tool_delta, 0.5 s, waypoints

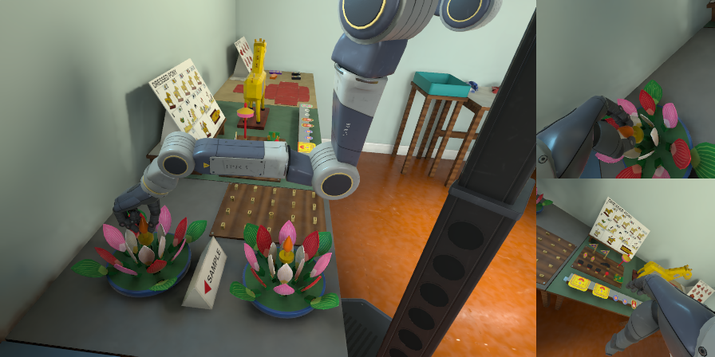R 385 204 1110, 0 100 0, -95 0 33, 96, tips 15 -12 123, 21 106 124, 4 106 125, -13 107 122, -28 104 102. L -262 478 533, 0 100 -3, 98 0 -19, 16, tips 15 -30 125, 24 -60 126, 7 -62 125, -10 -41 62, -21 -40 56. Base. Camera 604, 3 53 85, 100 -5 0

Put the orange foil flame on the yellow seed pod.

R499500500500500500500t500500500 L500500500500500500505t500503500i500497500m500497500r500500501l500500500 B500500500
